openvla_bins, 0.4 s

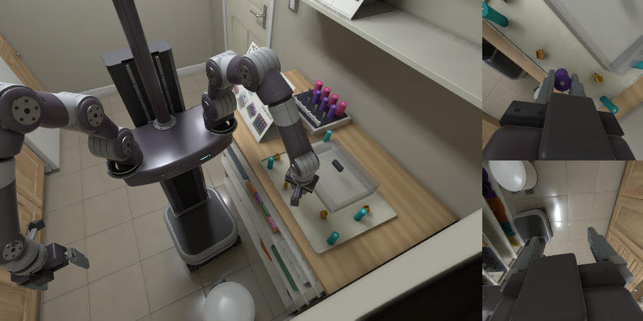R -479 306 649, 0 61 79, -86 41 -31, 94. L 210 97 852, 17 40 90, 85 41 -34, 31. Base. Camera 840, 0 -62 -79

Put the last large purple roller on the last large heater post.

128 128 128 128 128 128 255 169 66 131 128 135 137 0 128 128 128
